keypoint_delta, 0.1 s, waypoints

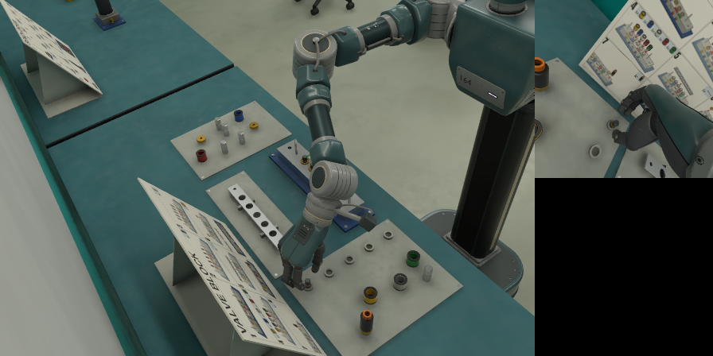R -10 881 572, 1 100 0, -73 1 -68, 33, tips 15 23 124, 24 71 126, 7 71 126, -10 40 66, -21 39 59. Base. Camera 1733, -8 71 70, 99 11 0

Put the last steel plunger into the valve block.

R500502500497500497503500503t500502500i500498500m499498500r500501498l500500500 B499499500
